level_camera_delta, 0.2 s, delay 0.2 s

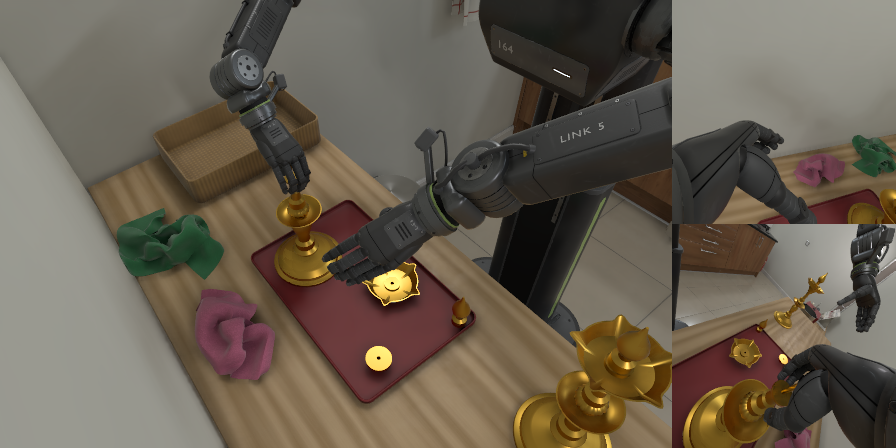R -128 610 662, -1 100 0, 66 1 -75, 36, tips 13 15 104, 18 64 106, 3 64 105, -10 64 102, -24 66 92. L -12 518 428, -42 77 48, 75 0 66, 81, tips 13 10 103, 18 -89 104, 3 -89 105, -11 -90 102, -24 -88 86. Base. Camera 1696, -6 75 66, 100 8 0

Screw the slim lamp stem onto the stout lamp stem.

R501499499500451499500t500499500m500500500r500499500l500500500 L501500499500500500500t500500500 B500500500
